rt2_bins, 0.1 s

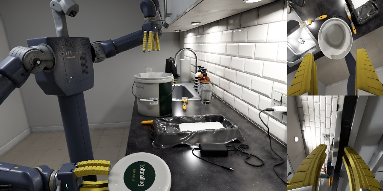R 552 -383 8, 90 44 0, 0 0 -100, 51. L 458 219 368, 0 0 -100, 3 -100 0, 110. Camera 877 -761 409, -43 86 -27, 90 43 -6

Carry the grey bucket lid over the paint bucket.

0 130 129 128 128 128 128 141 128 128 128 128 128 128 1
